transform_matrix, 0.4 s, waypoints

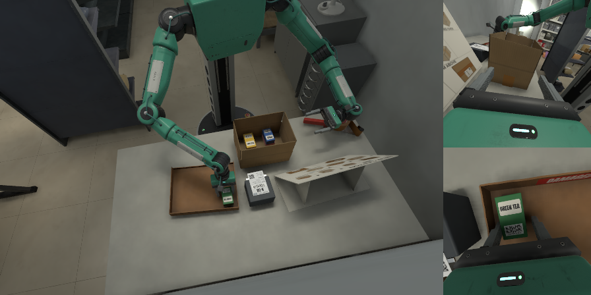R 697 -257 28, 32 -6 -95, -20 -98 -1, 63. L 552 271 148, -12 -99 -8, -99 11 6, 100. Base. Camera 1055 -326 1066, -50 11 -86, 33 94 -7
right matrix: 0.927 -0.198 0.320 0.697 -0.189 -0.980 -0.059 -0.257 0.325 -0.006 -0.946 0.028; gripper: 0.063
left matrix: 0.055 -0.992 -0.115 0.552 -0.083 0.110 -0.990 0.271 0.995 0.064 -0.077 0.148; gripper: 0.100
base: 0.000 0.000 0.000

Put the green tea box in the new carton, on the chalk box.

right matrix: 0.928 -0.184 0.323 0.697 -0.178 -0.983 -0.050 -0.256 0.327 -0.011 -0.945 0.029; gripper: 0.046
left matrix: 0.054 -0.992 -0.115 0.552 -0.086 0.110 -0.990 0.271 0.995 0.064 -0.079 0.148
base: 0.000 0.000 0.001
